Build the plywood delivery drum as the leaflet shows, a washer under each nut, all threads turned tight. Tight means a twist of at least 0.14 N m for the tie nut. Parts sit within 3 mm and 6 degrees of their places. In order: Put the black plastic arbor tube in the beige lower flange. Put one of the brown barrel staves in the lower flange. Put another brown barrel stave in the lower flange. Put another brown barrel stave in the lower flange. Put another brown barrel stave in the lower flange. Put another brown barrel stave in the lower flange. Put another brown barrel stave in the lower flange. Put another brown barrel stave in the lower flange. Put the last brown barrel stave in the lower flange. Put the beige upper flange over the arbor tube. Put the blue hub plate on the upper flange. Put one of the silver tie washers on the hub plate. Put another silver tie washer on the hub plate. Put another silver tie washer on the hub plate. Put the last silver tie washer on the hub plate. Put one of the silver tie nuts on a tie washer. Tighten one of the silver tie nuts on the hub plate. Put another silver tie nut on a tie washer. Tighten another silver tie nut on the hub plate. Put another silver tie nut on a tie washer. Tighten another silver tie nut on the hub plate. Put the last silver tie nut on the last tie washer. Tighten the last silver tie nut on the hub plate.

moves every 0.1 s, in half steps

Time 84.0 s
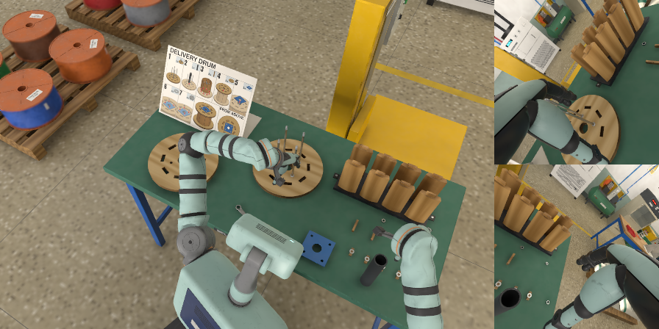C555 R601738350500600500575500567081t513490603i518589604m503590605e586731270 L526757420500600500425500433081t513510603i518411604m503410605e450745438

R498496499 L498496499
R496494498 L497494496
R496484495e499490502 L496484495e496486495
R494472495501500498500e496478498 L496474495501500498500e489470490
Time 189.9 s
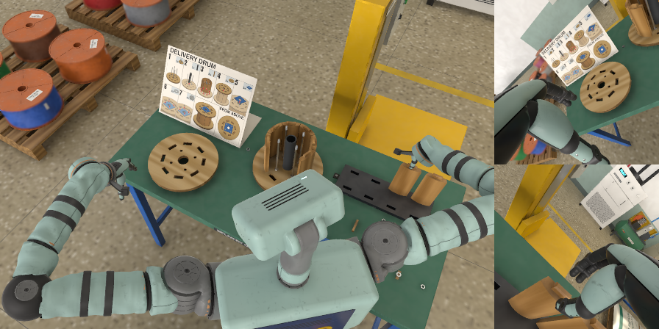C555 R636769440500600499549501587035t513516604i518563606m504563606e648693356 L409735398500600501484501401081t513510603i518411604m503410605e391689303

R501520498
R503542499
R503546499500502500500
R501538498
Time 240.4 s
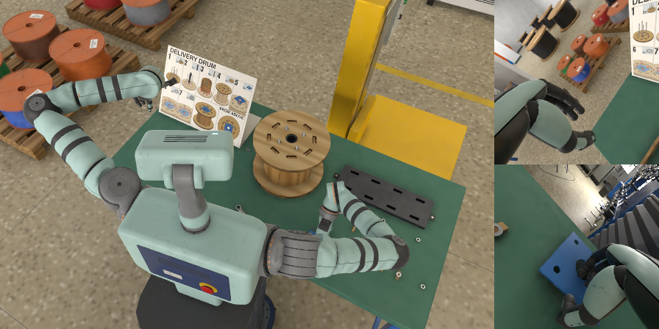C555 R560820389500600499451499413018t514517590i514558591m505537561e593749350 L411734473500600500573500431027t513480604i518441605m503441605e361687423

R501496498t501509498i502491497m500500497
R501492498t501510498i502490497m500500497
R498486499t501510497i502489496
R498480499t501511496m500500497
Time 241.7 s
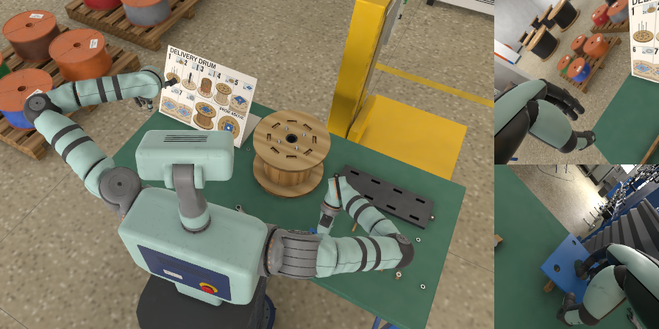C555 R560813390500600499451500413017t514519590i515559593m505538553e595745350 L411734473500600500573500431027t513480604i518441605m503441605e361687423

R490442533500526500500
R488422545500536500500
R486408554500542500500
R485400560500544500500
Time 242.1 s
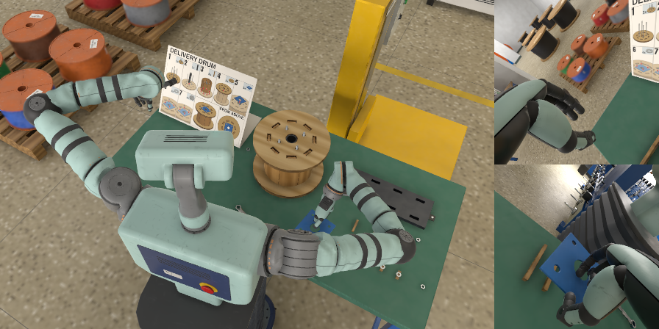C555 R557796400501600500429500429017t514519590i515559593m505538553e595742352 L411734473500600500573500431027t513480604i518441605m503441605e361687423

R484396562499546502500e495494527
R484396562499548502500e492498529
R484398562500548500500
R484400562500546500500
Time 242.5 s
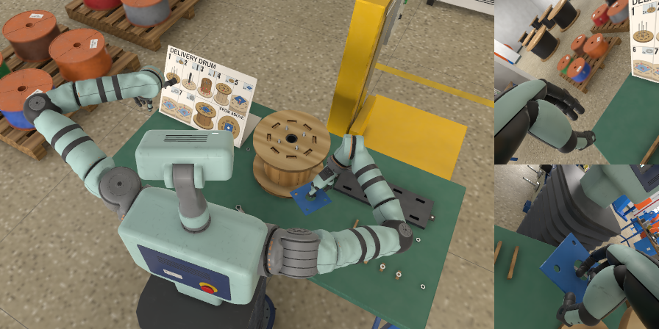C555 R554774414500600499409500459017t514519590i515559593m505538553e594740359 L411734473500600500573500431027t513480604i518441605m503441605e361687423

R484412562500544500500
R484430562502542501500
R482450565504540502500
R481470569504540502500
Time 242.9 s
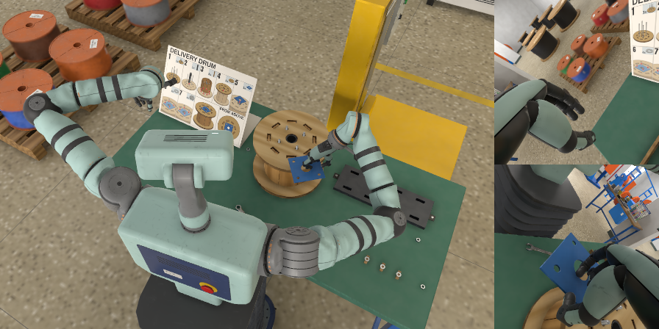C555 R550758429500600499400500491017t514519590i515559593m505538553e591738369 L411734473500600500573500431027t513480604i518441605m503441605e361687423

R481490576504540505500
R480508587506542505500
R478522592507542504500e454534546
R475528593507542504500e448536545
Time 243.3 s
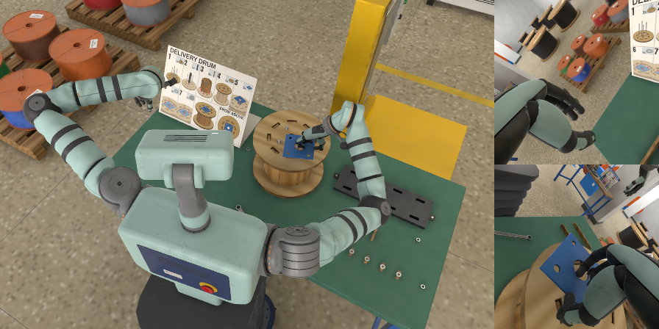C555 R546759448497600502403496522017t514519590i515559593m505538553e583743379 L411734473500600500573500431027t513480604i518441605m503441605e361687423

R479528581507538504500
R484526562507532504500
R491526540506522501500
R495526522
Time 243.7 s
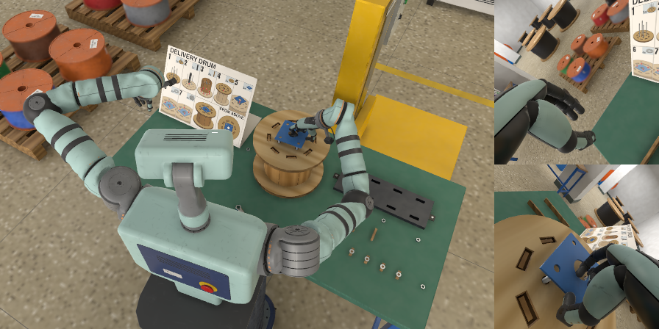C555 R542766464495600506411493545017t514519590i515559593m505538553e574748385 L411735473500600500573500431027t513480604i518441605m503441605e361687423

R497520510503502499500
R499510502
hold
Rt501509498i501486492
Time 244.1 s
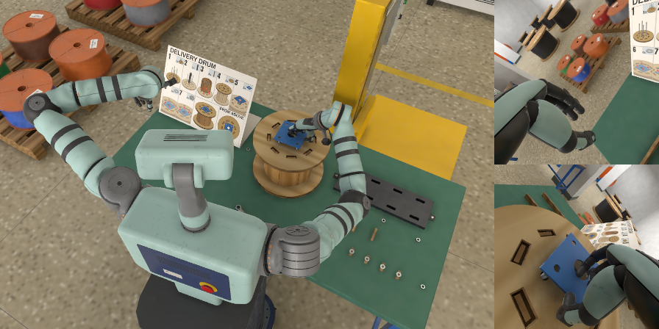C555 R542769465495600506411493545017t514519590i515559593m505538553e573749386 L411734473500600500573500431027t513480604i518441605m503441605e361687423

hold
hold
hold
R502496496
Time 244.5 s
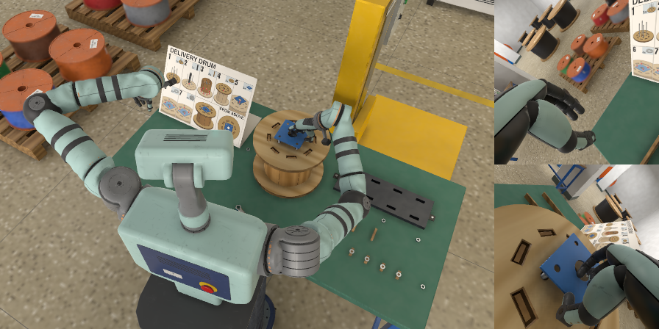C555 R542769465495600507411493545017t514519591i514559592m505538553e573749386 L411734473500600500573500431027t513480604i518441605m503441605e361687423

hold
hold
hold
R500496496502498496500
R500498496501494494500
